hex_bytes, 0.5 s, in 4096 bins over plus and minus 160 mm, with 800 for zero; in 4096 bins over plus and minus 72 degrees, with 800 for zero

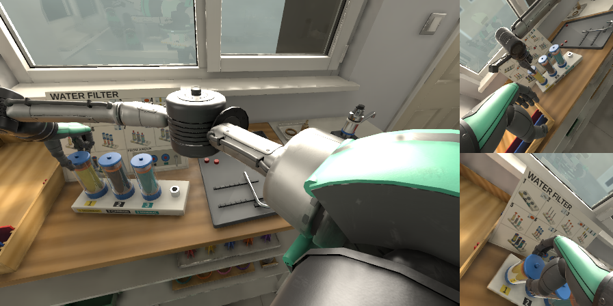R -395 367 395, -1 100 0, -3 0 100, 49, tips 12 14 124, 24 77 126, 7 78 125, -10 41 59, -21 40 53. L -438 279 129, 1 100 0, -16 0 -99, 50, tips 15 -14 124, 21 -79 125, 4 -79 125, -12 -80 122, -27 -82 109. Base. Head -45 37. Camera 541, 3 64 77, 100 -5 0

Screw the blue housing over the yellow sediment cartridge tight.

7F58018017FF800837A598127D580F80581280080681D80780280F7E27F88107E38008008008008008007A1800800800800800800800800800800800800800800800800800800800800
